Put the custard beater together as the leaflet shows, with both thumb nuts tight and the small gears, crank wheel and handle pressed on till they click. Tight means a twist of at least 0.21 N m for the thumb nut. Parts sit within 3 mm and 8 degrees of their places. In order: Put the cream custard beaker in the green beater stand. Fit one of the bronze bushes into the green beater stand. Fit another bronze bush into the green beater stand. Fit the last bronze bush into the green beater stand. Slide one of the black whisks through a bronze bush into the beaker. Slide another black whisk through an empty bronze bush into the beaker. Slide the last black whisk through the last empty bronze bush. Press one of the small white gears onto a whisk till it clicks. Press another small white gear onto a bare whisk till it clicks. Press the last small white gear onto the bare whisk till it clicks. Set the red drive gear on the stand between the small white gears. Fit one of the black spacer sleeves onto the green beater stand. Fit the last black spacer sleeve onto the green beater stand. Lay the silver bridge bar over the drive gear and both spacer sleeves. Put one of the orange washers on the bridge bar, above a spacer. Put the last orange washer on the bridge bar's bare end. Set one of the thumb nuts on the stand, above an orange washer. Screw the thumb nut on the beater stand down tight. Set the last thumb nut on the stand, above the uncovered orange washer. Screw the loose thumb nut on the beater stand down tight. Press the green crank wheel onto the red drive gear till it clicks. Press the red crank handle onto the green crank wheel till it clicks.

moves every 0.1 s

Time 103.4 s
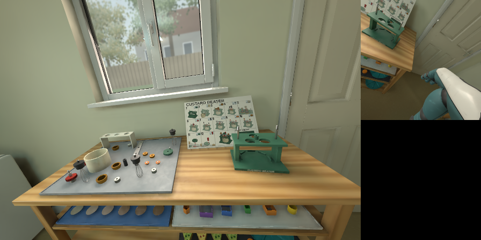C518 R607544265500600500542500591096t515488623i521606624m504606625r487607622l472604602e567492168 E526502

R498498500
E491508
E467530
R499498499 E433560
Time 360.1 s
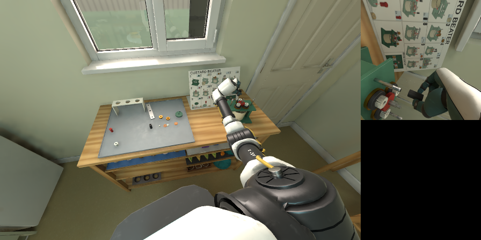C549 R593619420585551511484505599005t517532624i516561625m507544565r490542558l479541552e555604313 E475548

R496502498499500500500
R497503498
R498503498
R499503498
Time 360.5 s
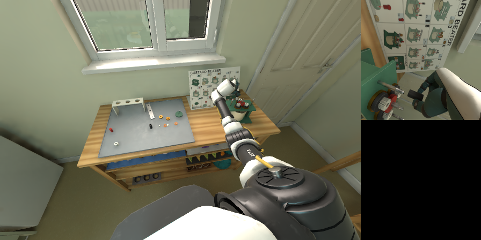C549 R592621420585551510484506599005t517532624i516561625m507544565r490542558l479541552e554605313 E475548

R500503499
hold
R499499498
R499498498
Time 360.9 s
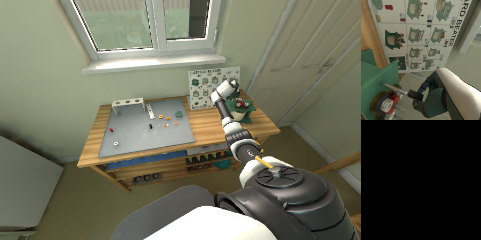C549 R592622420585551511484506599005t517532624i516561625m507544565r490542558l479541552e554605313 E475548

hold
hold
R499501498
R499505498
R500510498
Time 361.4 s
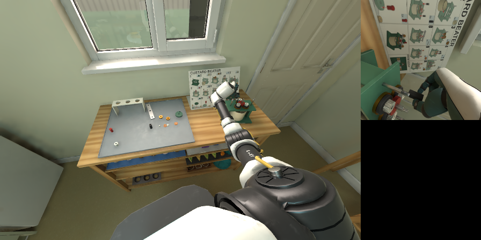C549 R592624420585551510484506599005t517532624i516561625m507544565r490542558l479541552e554605313 E475548

R500513499
R499514499t499505499i501494498
R499514498
R500512498
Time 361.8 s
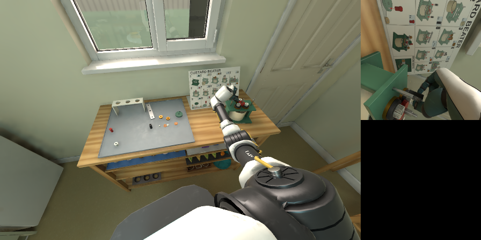C549 R592631420585551510485506599006t516531625i516560625m507544565r490542558l479541552e553606312 E475548

R500511498
R499510499t502508498
R498509499t504510497i501493498r500501499
R498506500t503511497i501492498m500501499l500500499
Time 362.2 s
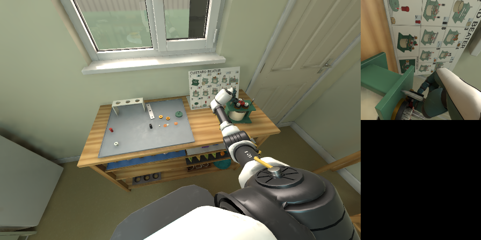C549 R592635420585551511484506599005t516531624i516560625m507544565r490543558l479541552e552607312 E475548

R498504500t502512497i501490497r500501498
Rt501513496i502488496
Rt502514496i502487496m500500499
Ri502488496
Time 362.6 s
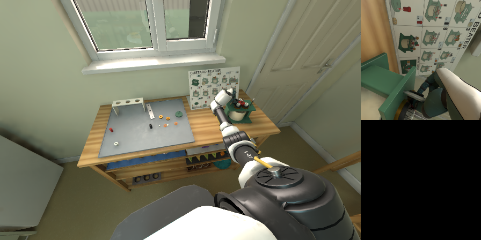C549 R592636420585551511484506599005t516532624i516559625m507545563r490543556l478541551e552607312 E475548

hold
hold
R499494499
R499490499
R499484499
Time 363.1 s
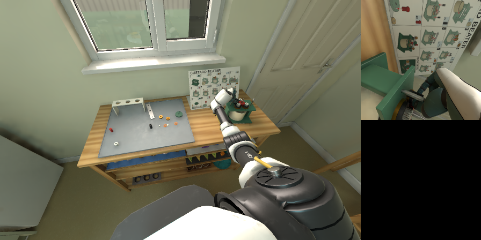C549 R592635420585551511484506599005t518531624i516559625m507545563r490543556l478541551e552607312 E475548

R499480499
R499476499
R499475499500500500500
R500476498t500512497i502490497
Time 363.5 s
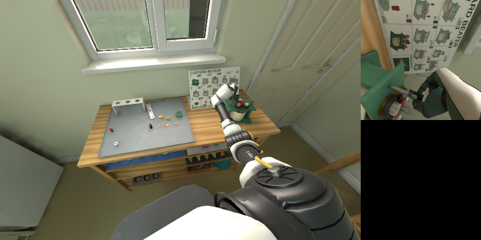C549 R592626420585551511484506598005t518532624i516559625m507545563r490543556l478541551e554606312 E475548

R500479498t499507498i501494498
R500482498t499506499i500495499m500500501
R499485498r500500501
R499488499i501494498m500500502r500499501l500500501
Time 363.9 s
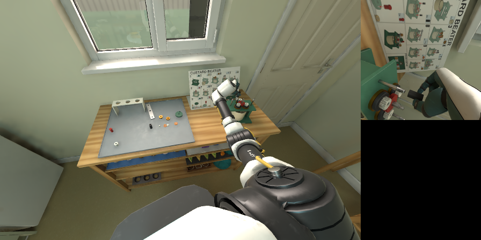C549 R592620420585552511484506599006t517532625i515561626m507545564r490543557l478541551e555605313 E475548

R499491499t501505499
R500494498
R500496498
hold
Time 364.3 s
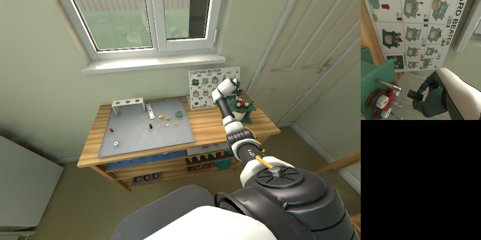C549 R592619420585551511484506599006t517531625i516560625m507545565r490542557l478541552e555605313 E475548

hold
R495498495
R490498492
R486498490500500499500
R485497489
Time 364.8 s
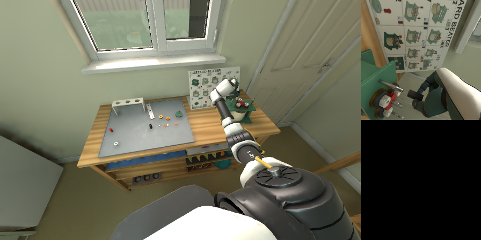C549 R589619418585551511484506599006t517531625i516560625m507545565r490542557l478541552e555607311 E475548

R485497489t500506498r500500501
R487497490
R490498493
R493498495
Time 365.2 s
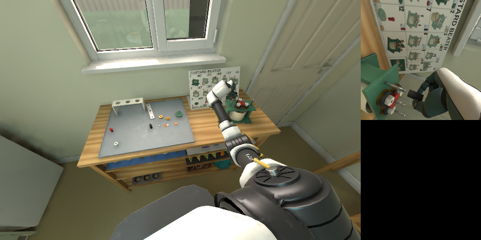C549 R584619414585551511484506599006t517531624i516560625m507545565r490542558l478541552e554609309 E475548

R496498496500500499500
hold
hold
hold
R499499499
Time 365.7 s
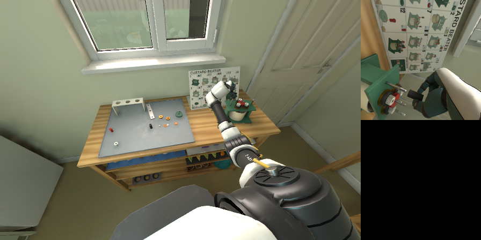C549 R583619414586550511484506598006t517531624i516560625m507545565r490542558l478541552e553610308 E475548

R499500499501500499500
R499502498502500498500
R499503498502500498500
R499503498
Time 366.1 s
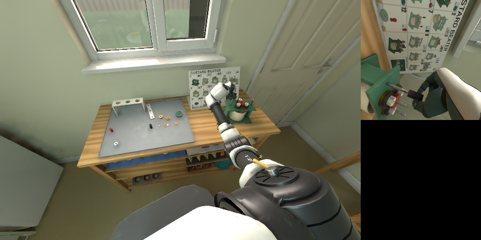C549 R583620414587548512484505599006t517531624i516560625m507545565r490542558l478541552e553611308 E475548

R500503499
R500503499
R499502499
R499501498
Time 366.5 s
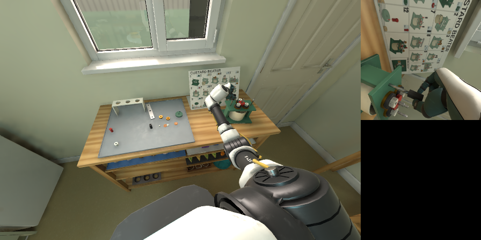C549 R583622414587548512484504599006t517531624i516560625m507545565r490542558l478541552e553611307 E475548

hold
R500498498501500500500
hold
hold
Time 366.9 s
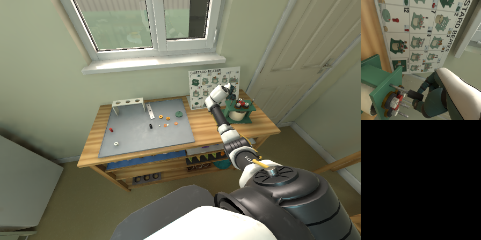C549 R583623414587548512484504599006t517531624i516560625m507545565r490542558l478541552e553612307 E475548

R499501499
R499505499
R499510499
R500512498
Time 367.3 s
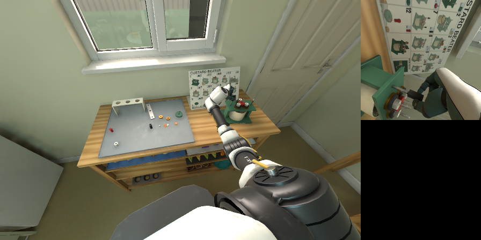C549 R583625414587548512484504599006t517531624i516560625m507545565r490542558l478541552e553612307 E475548

R500514498
R500514499
R499514499
R499512498t499506499
